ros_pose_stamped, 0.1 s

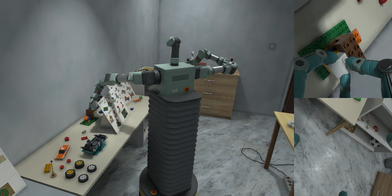R 345 -383 393, 51 30 -81, 70 -69 18, 142, tips 0 -82 147, 71 41 147, -71 41 147. L 487 556 101, -45 49 -75, -52 54 67, 22, tips 0 14 142, 20 -7 144, -20 -7 144. Base. Camera -1285 886 901, 83 -42 -37, -44 -90 2
right_pose: {position: {x: 0.3455, y: -0.3825, z: 0.3927}, orientation: {x: -0.867, y: -0.390, z: -0.310, w: 0.033}}
right_gripper: {position: 0.1421}
right_thumb: {thumb_x: 0.0000, thumb_y: -0.0818, thumb_z: 0.1467}
right_index: {index_x: 0.0707, index_y: 0.0408, index_z: 0.1467}
right_middle: {middle_x: -0.0707, middle_y: 0.0408, middle_z: 0.1467}
left_pose: {position: {x: 0.4868, y: 0.5559, z: 0.1007}, orientation: {x: 0.349, y: -0.867, z: -0.333, w: 0.127}}
left_gripper: {position: 0.0219}
left_thumb: {thumb_x: 0.0000, thumb_y: 0.0142, thumb_z: 0.1416}
left_index: {index_x: 0.0205, index_y: -0.0068, index_z: 0.1437}
left_middle: {middle_x: -0.0199, middle_y: -0.0067, middle_z: 0.1438}
base: {forward: 0.0000, left: 0.0000, turn_left: 0.000}

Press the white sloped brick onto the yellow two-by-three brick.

right_pose: {position: {x: 0.3460, y: -0.3823, z: 0.3926}, orientation: {x: -0.867, y: -0.390, z: -0.309, w: 0.032}}
right_middle: {middle_x: -0.0707, middle_y: 0.0408, middle_z: 0.1468}
left_pose: {position: {x: 0.4859, y: 0.5551, z: 0.0874}, orientation: {x: 0.347, y: -0.867, z: -0.332, w: 0.129}}
left_gripper: {position: 0.0069}
left_thumb: {thumb_x: 0.0000, thumb_y: 0.0065, thumb_z: 0.1376}
left_index: {index_x: -0.0177, index_y: 0.0005, index_z: 0.1190}
left_middle: {middle_x: 0.0199, middle_y: 0.0018, middle_z: 0.1161}
